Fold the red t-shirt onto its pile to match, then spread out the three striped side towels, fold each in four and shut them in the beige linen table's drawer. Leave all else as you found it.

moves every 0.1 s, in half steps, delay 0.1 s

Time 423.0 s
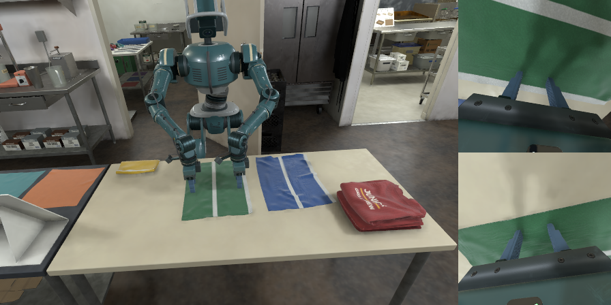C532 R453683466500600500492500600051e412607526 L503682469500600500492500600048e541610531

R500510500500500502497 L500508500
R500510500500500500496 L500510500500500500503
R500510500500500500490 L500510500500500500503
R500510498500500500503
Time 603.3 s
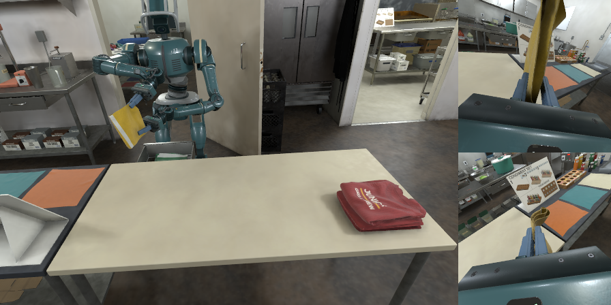C532 R381609525449541424417500556004e336574582 L380643527445506417417500555019e473642613

L496500504500500500490
L496500504500500500492
L496500504500500500494
L498500504500500500494
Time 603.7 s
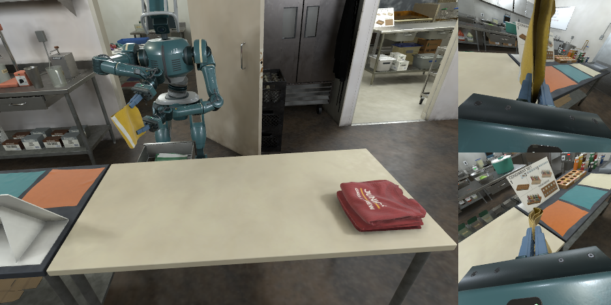C532 R381609525449541424417500556004e336574582 L379643527445506417417500555012e473642613

L498500502500500500494
L500500500
hold
hold
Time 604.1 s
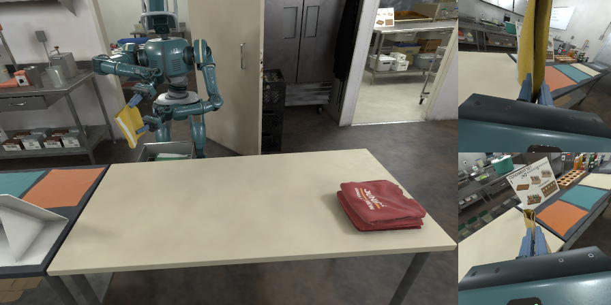C532 R381609525449541424417500556004e336574582 L379643528445506417417500555012e473642613

hold
hold
hold
hold
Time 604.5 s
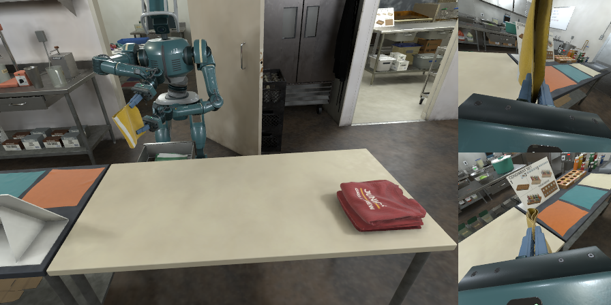C532 R381609525449541424417500556004e336574582 L379643528445506417417500555012e473642613

hold
hold
hold
hold
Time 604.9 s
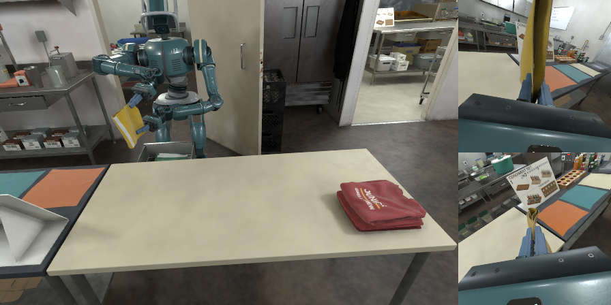C532 R381609525449541424417500556004e336574582 L379643528445506417417500555012e473642613

hold
hold
hold
hold
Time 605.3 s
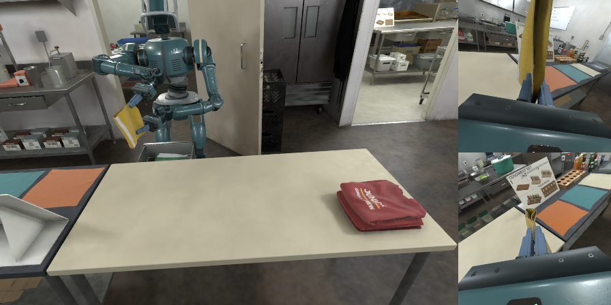C532 R381609525449541424417500556004e336574582 L379643528445506417417500555012e473642613

hold
hold
hold
hold
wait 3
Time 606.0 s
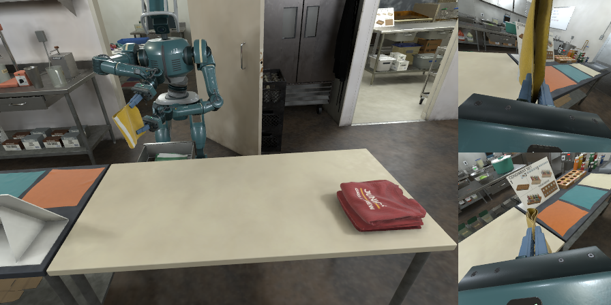C532 R381609525449541424417500556004e336574582 L379643528445506417417500555012e473642613

hold
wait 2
R496500502506498499500 L509498509504500496500
R490502503511498495500e481488504 L522496519511500493500
R487502507517498488500e473490505 L533494526517502488500
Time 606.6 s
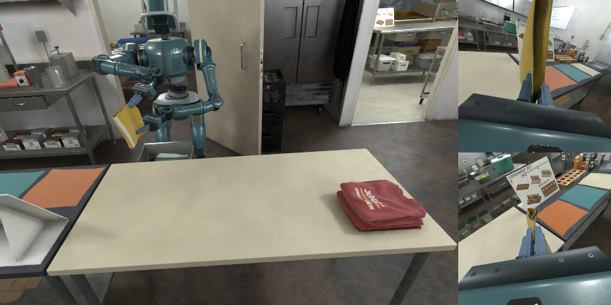C532 R380610526450544425417500555004e335573583 L381642530445510417417500555012e477640612

R487504509522500482500 L537496532522502484500
R489508509523502478500 L537498532523502478500e554440468
R491512507519502476500 L531500528519504476500e546438469
R493514505517504474500 L530500523517506474500
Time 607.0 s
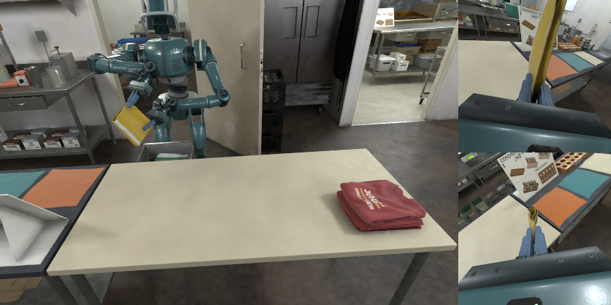C532 R378611527457560433417503556004e328573584 L388641535446527420417503556012e488628606

R495516506515508473500 L526502523517508472500
R495518506513508473500 L524502521515508472500
R495518506513510473500 L524500519513510473500
R495520508513510475500 L523500515513510473500
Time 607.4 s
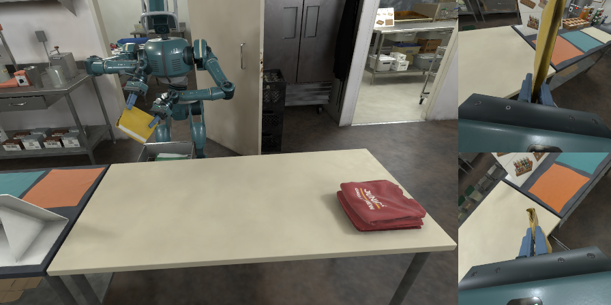C532 R377615529469577444423514562004e323577585 L394642541450548428423513563012e493617601

R497520508513512475500 L523500513513512473500
R499522508513512475500 L523500513513512473500
R499522508515512475500 L523500511515512473500
R501524510515512475500 L523502509517512476500
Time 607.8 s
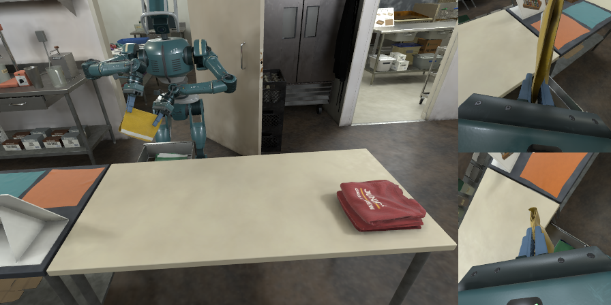C532 R377620531479587455432520570004e319581585 L399642543455565438432521571012e496606597

R501524512515512475500 L523502507517512476500
R502526514515514475500 L525502507515514475500e501454488
R504526515515516477500 L523502509515516477500e501456490
R504528517515516477500 L523502507517516478500
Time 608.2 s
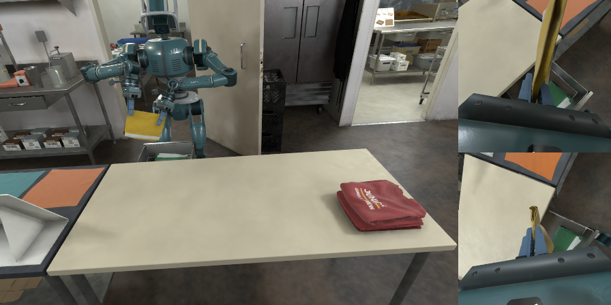C532 R377625533490593465442523578004e316586587 L403642545462577449443524578012e496597595

R504528517517516478500 L523504507517516478500
R504530517517516478500 L521506506516516480500
R504532515516516480500 L521508506516516480500
R506536517516518480500 L524508505516518480500
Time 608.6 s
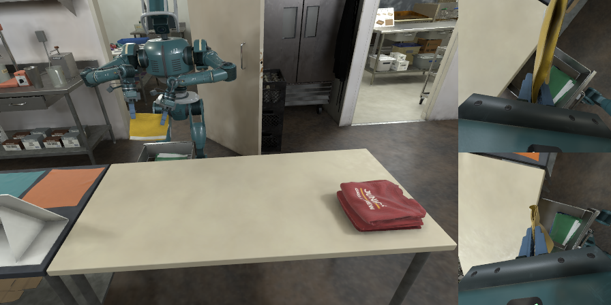C532 R378632537503597478457521588004e313592588 L409643546470589465458521588012e495592593

R506540517516518480500 L522508504516518480500
R506544517516518482500 L520510504516520482500
R506548515516520482500 L520514502516520482500
R506556515516520484500 L520520500516518484500
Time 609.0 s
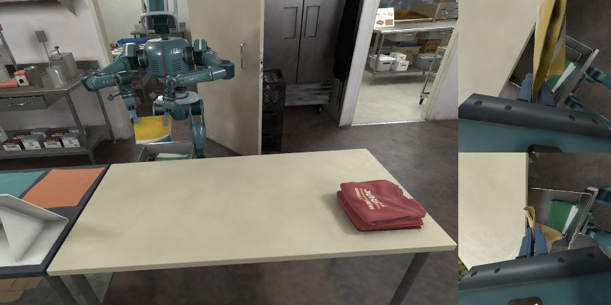C532 R379640540513598488471516594004e311599591 L413645547478595478472516595012e492589591

R507562513516518486500 L516526500516518486500
R505566511513516489500e497532512 L514538498513516487500
R503568508511516491500e499528510 L513548495511514489500
R503568508511514493500 L511556493509514493500
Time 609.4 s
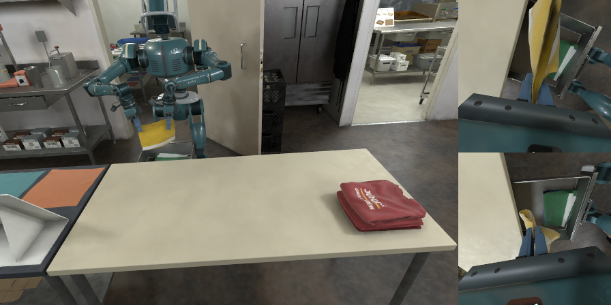C532 R381653543522597496485508599004e311606593 L416652547486599491486507599012e487592590

R501568506509512495500 L509560491509512495500
R502568504506510497500 L509564491507510495500
R502566504506510497500 L507564491505508494500
R502554504504508498500 L507552493502506496500
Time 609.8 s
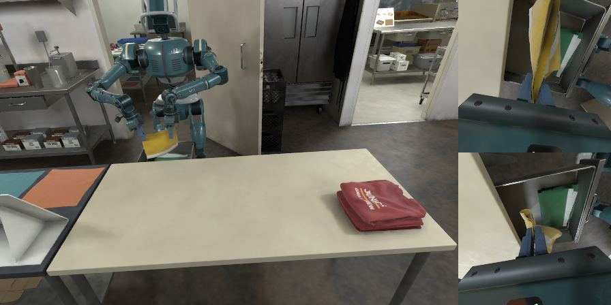C532 R382669545527596500495501600004e312613595 L418667545490600499496501600012e482598589

R500540502502506500500 L505538494502504498500
R500522500 L502520496
R498508500500500500500
R498500500
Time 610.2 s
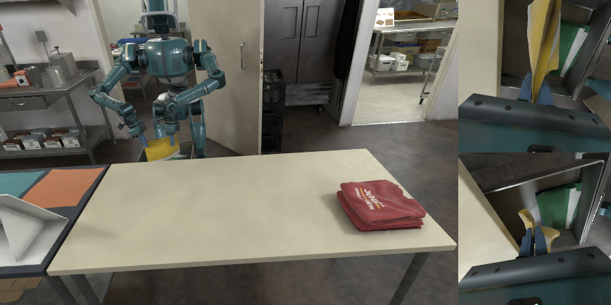C532 R383674545528596501498500600004e313616596 L418672544491600501498499600012e480601589

hold
hold
hold
hold
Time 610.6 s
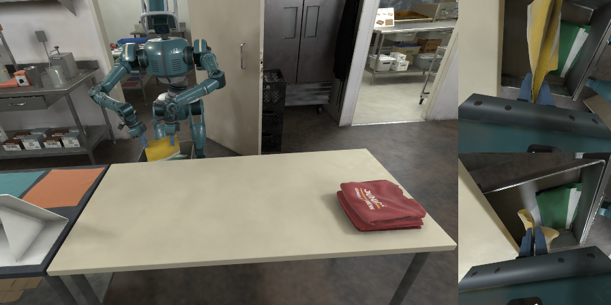C532 R383674545528596501497500600004e313616596 L418672544491600500498499600012e480601589

hold
hold
R496486500500498502500 L502486500498498502500
R496470498498496504500 L500470504496496502500e514480500
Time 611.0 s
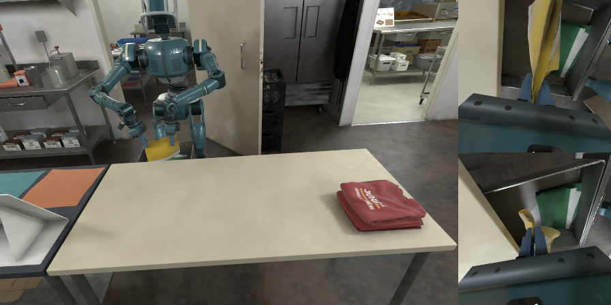C532 R383674545528596501497500600004e312616596 L418672544491600500498499600012e481600589

R494452495496492504500 L499454506496492504500e522468500
R492442495493490505500 L499444508493490505500e524468501
R493434493493490507500 L497438508491488505500
R493434493491488509500 L495436508491486505500
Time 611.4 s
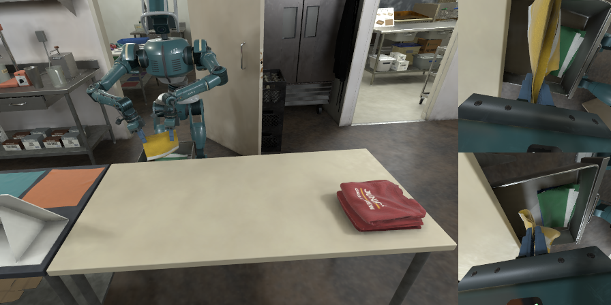C532 R382663544526597499491504600004e311610594 L417662546489599495492504600012e485594589

R491434493491486509500 L493440505491486507500
R491434491489486511500 L491446505489484511500
R491434489489484513500e502456486 L489456505487484513500
R493436487486482515500 L488462501487482513500
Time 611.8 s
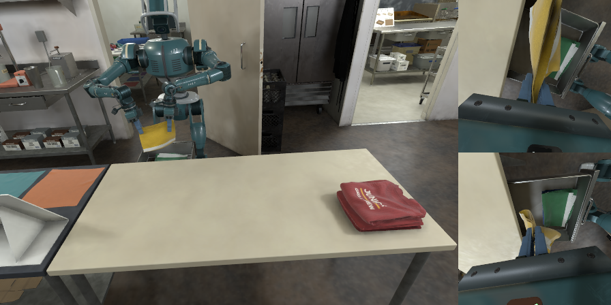C532 R380648542519598493479511597004e311603592 L415649548483597485480512597012e490590591

R493438487484482516500 L486470498484480514500
R493444487484482518500 L482480498484480518500
R494450485484482518500 L480484498484482520500
R494454485482482520500 L478486496484482520500
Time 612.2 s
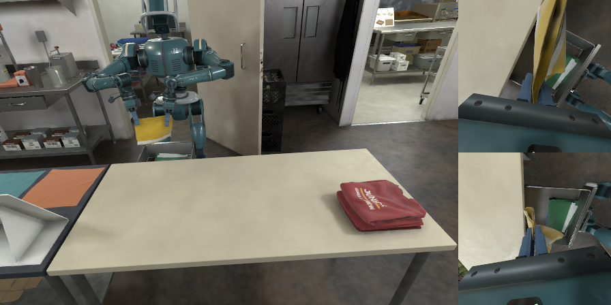C532 R379637540509598485467518593004e313595589 L412644547476593473466518592012e494590593

R496458485482482520500 L477488493482482520500
R496462485484482520500 L477490493484484520500
R496466485484484520500 L477492493484484520500
R496468485484484520500 L477494493484484520500
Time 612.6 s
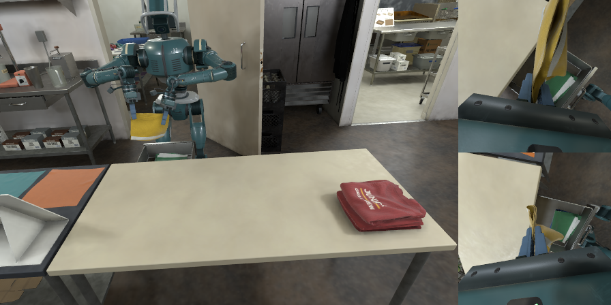C532 R378628536498596473452523585004e315589587 L407642546467585458452523585012e496593594

R496470485483486522500 L477494493483486522500
R496472485483486522500 L477494491483486522500
R498472486483486522500 L477496491485486523500
R498474486485488523500 L475496491485488525500e499534508
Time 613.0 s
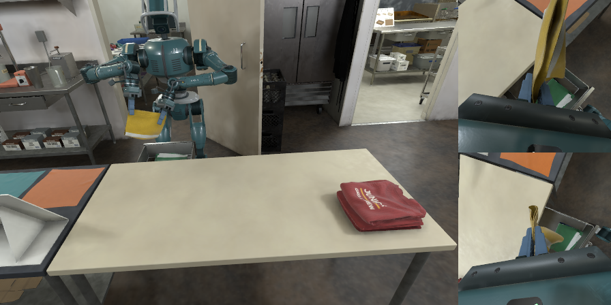C532 R377621533485590459438524575004e317584586 L402641544459571443438524575012e496600595

R499478488485488525500 L477498491483490524500e501536510
R501478488483488524500 L479500490483490524500e497542512
R501480490483490524500 L477500489483490524500e492546513
R501480490485492525500 L477500485483490524500
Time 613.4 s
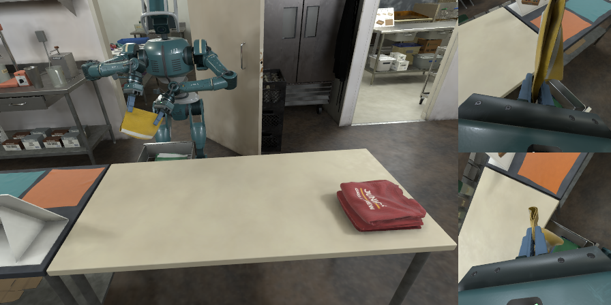C532 R377617530475582448429520567004e321580585 L397640542453558433429520568012e495608598

R503482490485492525500 L478500483483492524500
R505482491485492525500 L478500479485492527500
R507484491483494526500 L476500477485492527500
R507484491483494526500 L477500475483494526500
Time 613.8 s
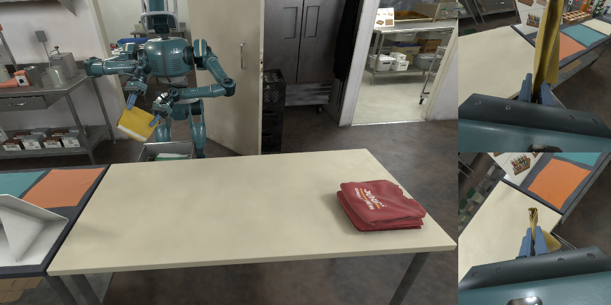C532 R378613528464570438422514561004e326576584 L392640538448540425422514561012e492620602

R507486491483494524500 L479502475481494526500
R509488491483494524500 L479502474483494526500
R509490493483496526500 L479502472483496524500
R511490493483498524500e530484497 L479502472483498524500
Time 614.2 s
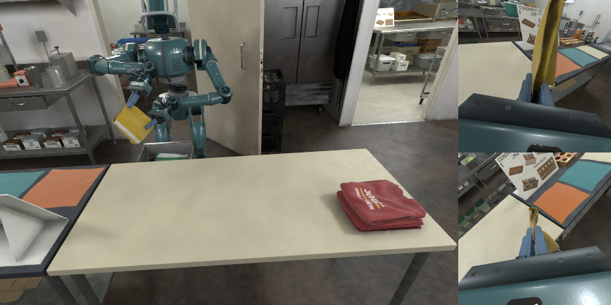C532 R380610526454551428417505556004e332574583 L387641531445518418417505556012e485632608

R509494495486498519500 L482502478486498521500
R506496497490498515500 L488504485489498513500
hold
L498500498498500502500
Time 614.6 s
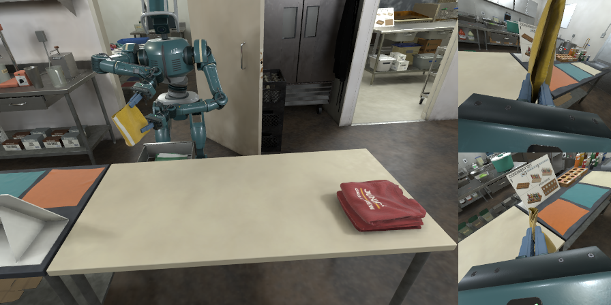C532 R381609526450540424417500555004e336572582 L384642528445506417417501555012e478640613

R500500500500500500500 L500498500500500502500
hold
hold
L500500500
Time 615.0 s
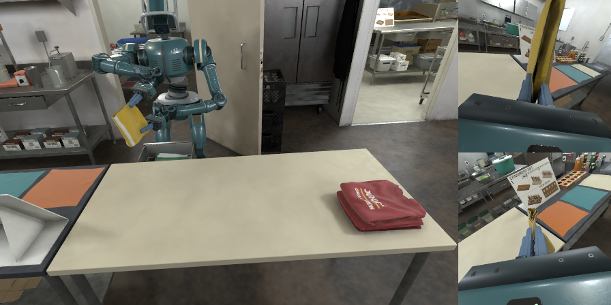C532 R381609525449540424417500555004e336572582 L384642528445505417416500555012e478641613

hold
L500500500500500500510
L500500500500500500507
L500500500500500500514
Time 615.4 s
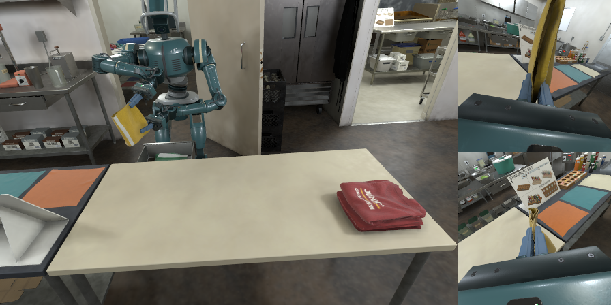C532 R381609525449540424417500555004e336572582 L384642528445505417416500555021e478641613

L502500502
L505500507500500500516
L514498516e522494502
L521496526500500500519e531496507
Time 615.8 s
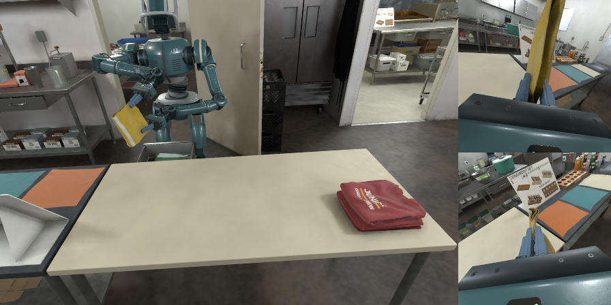C532 R381609525450540424417500555004e336572582 L385641529445505417416500555019e480640614

L525494531e532500516
L525496533500500500516
L518494534500498500500
L510492535502494500504
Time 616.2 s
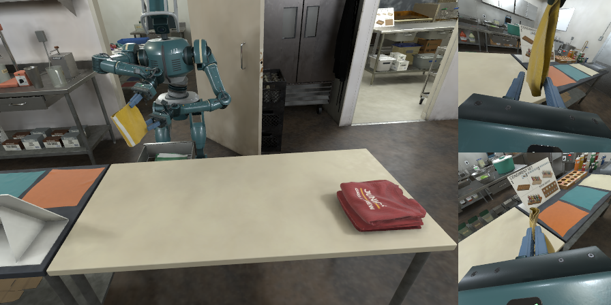C532 R381609525450540424417500555004e336572582 L390640537446505416416500555043e487641618

L504492533502486498500
L499492526502474498500
L496492522502468498500e453528511
L496492516500466500503e444528512
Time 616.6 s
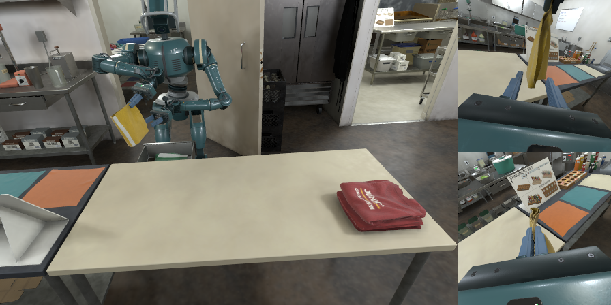C532 R381609525449540424417500555004e336572582 L391639543460507409408500540047e482645620

L497494512498470500500e446524514
L497496510496478502500e456518513
L497498506498486502500
hold
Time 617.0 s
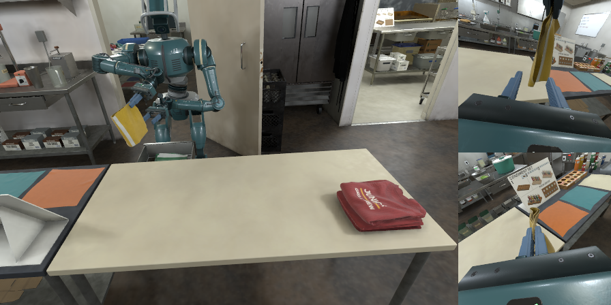C532 R381609525449540424417500555004e336572582 L390638545475505403403500525050e472649623

hold
hold
hold
hold
L500498498502506498503
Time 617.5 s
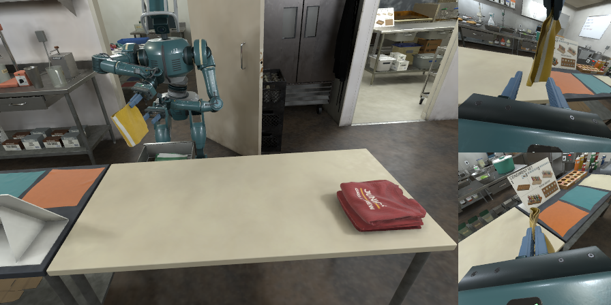C532 R381609525450540424417500555004e336572582 L390638545476506403403500524050e472649623

L501494494502514498507
L499492490502524498500
L500490484504528498500
L499490476502524500500
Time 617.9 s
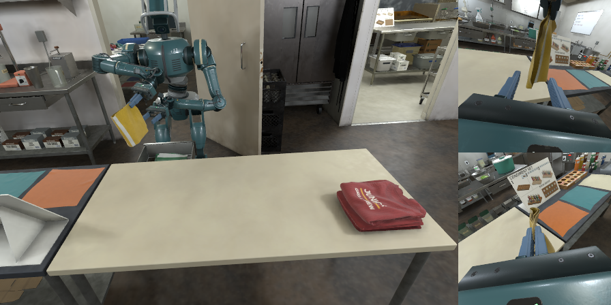C532 R381609525450540424417500555004e336572582 L390636543462508408408500538057e479645620

L495494469500516500500
L490500465500508500500
L484500462
L480500464e479488474
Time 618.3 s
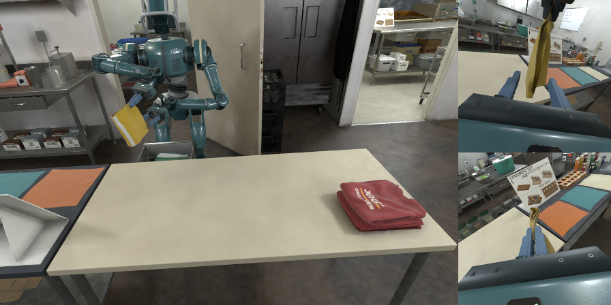C532 R381609525449540424417500555004e336572582 L387635534455508411411500545057e480642615

L480502466e479488475
L482504466
L479504468
L483504474
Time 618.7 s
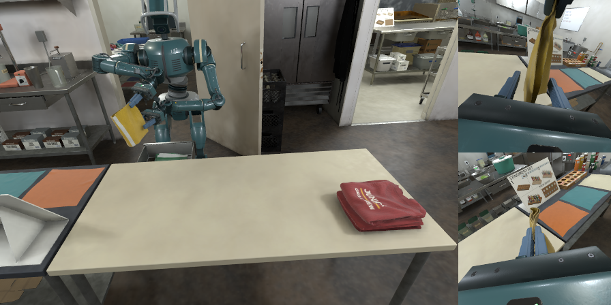C532 R381609525449540424417500555004e336572582 L383636527455508411411500545057e474640611

L488502481
L495500489
hold
hold
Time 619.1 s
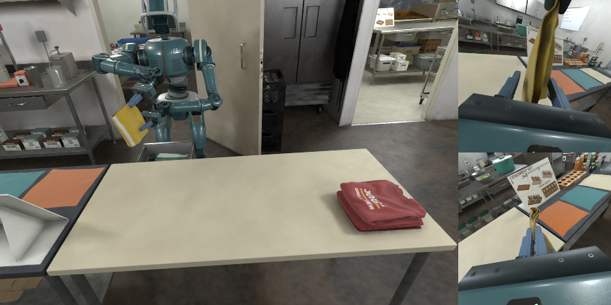C532 R381609525450540424417500555004e336572582 L382636525455508411411500545057e472639610

L498500500500500498503
L496502498500500498505
L494502495
L495502493500500500496
L494500495
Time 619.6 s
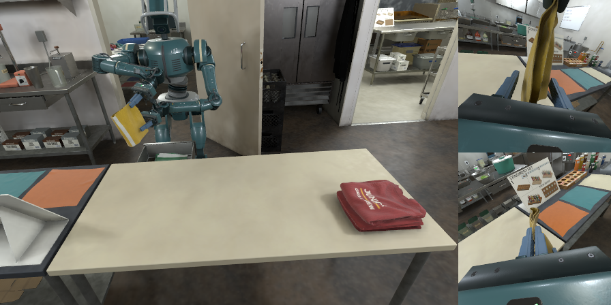C532 R381609525450540424417500555004e336572582 L381636524455509411411501545062e471639609

L494500497
hold
hold
L500500500500500500489
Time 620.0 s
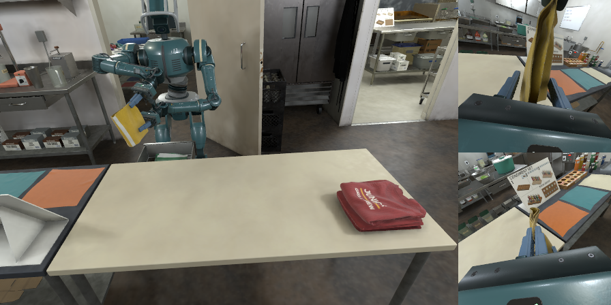C532 R381609525450540424417500555004e336572582 L380637524455508411411501545058e470639609

hold
hold
hold
L500500500500500500490
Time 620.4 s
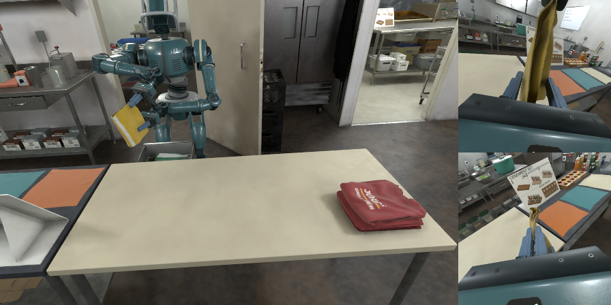C532 R381609525450540424417500555004e336572582 L380637524455508411411501545047e470639609

hold
L500500500500500500497
hold
L500500500500500500492
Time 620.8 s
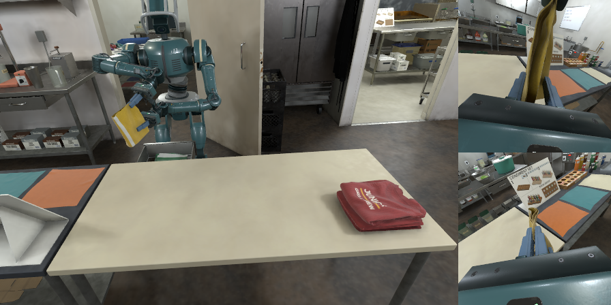C532 R381609525450540424417500555004e336572582 L380637524455508411411501545035e470639609

hold
L500500500500500500503
hold
hold
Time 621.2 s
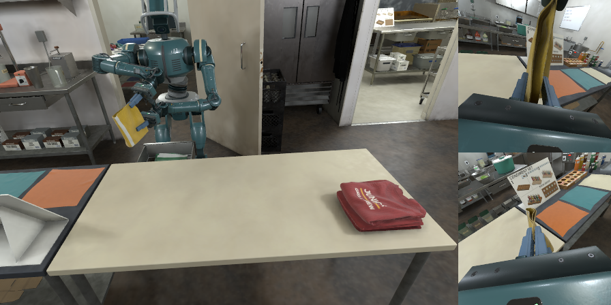C532 R381609525450540424417500555004e336572582 L380636524455508411411501545030e470639609

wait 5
L500500500500500500492
hold
hold
L500500500500500500503
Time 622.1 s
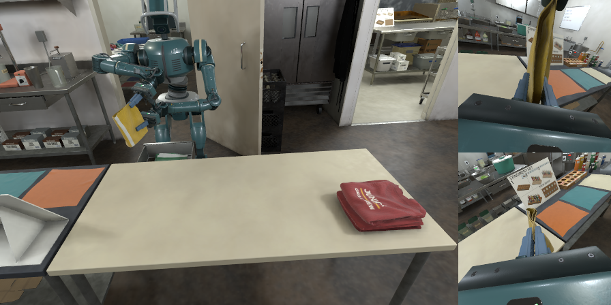C532 R381609525450540424417500555004e336572582 L380637524455508411411501545023e470639609

L498500500500500500490
L498500500500500500490
L500500500500500500492
L500500498500500500492
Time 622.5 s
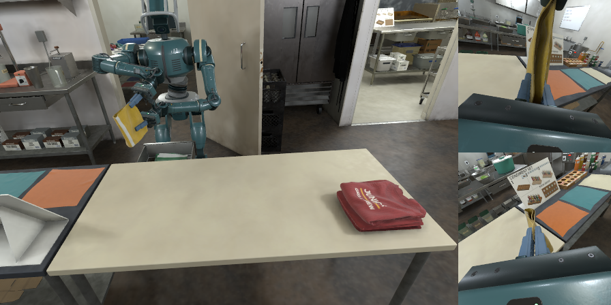C532 R381609525450540424417500555004e336572582 L380636524455508411411501545013e470639609

hold
L500500500500500500510
hold
hold
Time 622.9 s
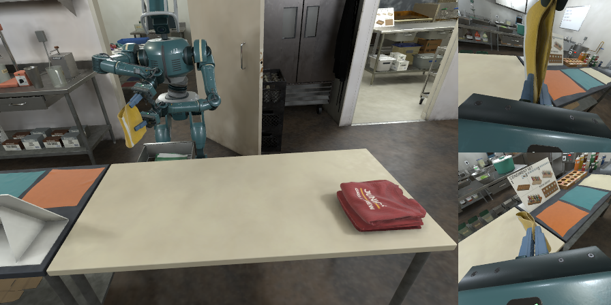C532 R381609525450540424417500555004e336572582 L380636524455508411411501545015e470639609

hold
hold
L500500500500500500492
hold
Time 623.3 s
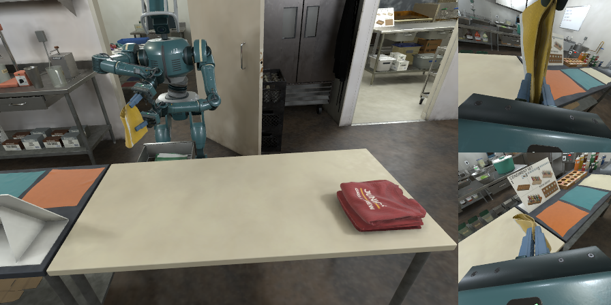C532 R381609525450540424417500555004e336572582 L380637524455508411411501545009e470639609

hold
hold
L500500498500500500495
hold
